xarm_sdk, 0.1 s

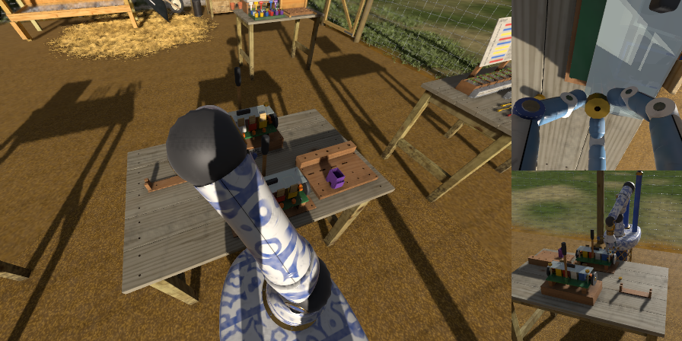R 449 40 161, 0 1 -100, -96 27 0, 26, tips 0 -21 146, 20 10 147, -17 10 146. Base. Camera 12 123 784, 60 -23 -77, -36 -93 0
arm.set_servo_cartesian([448.5, 40.0, 160.9, 179.8, 0.7, -105.6])
arm.set_gripper_position(158)
arm.move_thumb(0.0, -21.3, 146.4)
arm.move_index(19.6, 10.1, 146.7)
arm.move_middle(-17.3, 10.4, 145.9)
base.move(0.0, 0.0, 0.0)

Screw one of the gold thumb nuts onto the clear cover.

arm.set_servo_cartesian([448.4, 40.0, 160.8, 179.9, 0.7, -105.3])
arm.set_gripper_position(186)
arm.move_thumb(0.0, -24.1, 146.3)
arm.move_index(21.4, 11.0, 145.9)
arm.move_middle(-19.4, 11.7, 145.9)
